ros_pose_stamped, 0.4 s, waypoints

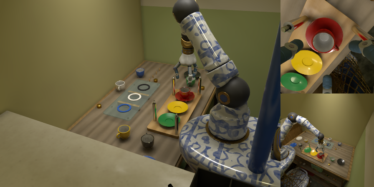R 341 -373 166, 0 1 -100, -100 -4 0, 82, tips 0 -52 147, 41 24 147, -41 24 147. Base. Camera -23 793 839, 42 -74 -53, -89 -45 -7
pose: {position: {x: 0.3410, y: -0.3731, z: 0.1664}, orientation: {x: -0.722, y: 0.692, z: 0.002, w: 0.006}}
gripper: {position: 0.0824}
thumb: {thumb_x: 0.0000, thumb_y: -0.0520, thumb_z: 0.1468}
index: {index_x: 0.0415, index_y: 0.0237, index_z: 0.1465}
middle: {middle_x: -0.0414, middle_y: 0.0239, middle_z: 0.1466}
base: {forward: 0.0000, left: 0.0000, turn_left: 0.000}

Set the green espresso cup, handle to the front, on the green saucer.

pose: {position: {x: 0.3663, y: -0.5285, z: 0.1251}, orientation: {x: -0.744, y: 0.668, z: -0.002, w: 0.001}}
gripper: {position: 0.0809}
thumb: {thumb_x: 0.0000, thumb_y: -0.0477, thumb_z: 0.1468}
index: {index_x: 0.0415, index_y: 0.0238, index_z: 0.1465}
base: {forward: 0.0000, left: 0.0002, turn_left: 0.000}
